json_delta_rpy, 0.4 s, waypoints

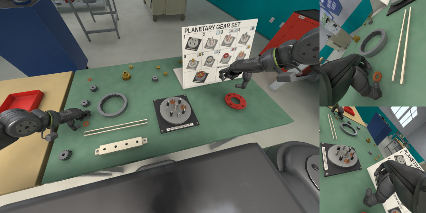R 353 -342 181, 1 0 -100, 82 58 0, 26, tips 14 13 90, 13 66 92, 5 37 62, -8 34 55, -18 33 49. L 405 289 12, 0 0 -100, -77 64 0, 24, tips 13 -14 90, 13 -65 91, 5 -37 63, -8 -34 56, -18 -33 50. Base. Head -13 57. Camera 120 -15 479, 53 -12 -84, -22 -98 0

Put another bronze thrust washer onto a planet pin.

{"right": {"position": {"x": 0.2, "y": 0.1, "z": 0.0}, "thumb": {"thumb_x": -0.1, "thumb_y": 0.0, "thumb_z": 0.0}, "index": {"index_x": -0.3, "index_y": 0.1, "index_z": 0.0}, "middle": {"middle_x": 0.0, "middle_y": 0.0, "middle_z": -0.6}, "ring": {"ring_x": 0.0, "ring_y": 0.0, "ring_z": -0.5}, "little": {"little_x": 0.2, "little_y": 0.0, "little_z": 0.0}}, "left": {"position": {"x": -0.2, "y": -0.5, "z": -14.7}, "rotation": {"roll": -0.1, "pitch": -0.5, "yaw": 0.5}, "thumb": {"thumb_x": -0.4, "thumb_y": -0.3, "thumb_z": 0.0}, "index": {"index_x": -0.4, "index_y": 0.0, "index_z": -0.1}, "middle": {"middle_x": 0.0, "middle_y": 0.0, "middle_z": 0.1}, "ring": {"ring_x": 0.0, "ring_y": 0.1, "ring_z": 0.0}, "little": {"little_x": 0.1, "little_y": 0.0, "little_z": 0.0}}, "base": {"forward": 0.1, "left": 0.1, "turn_left": 0.0}, "head": {"pan": 0.2, "tilt": -0.1}}
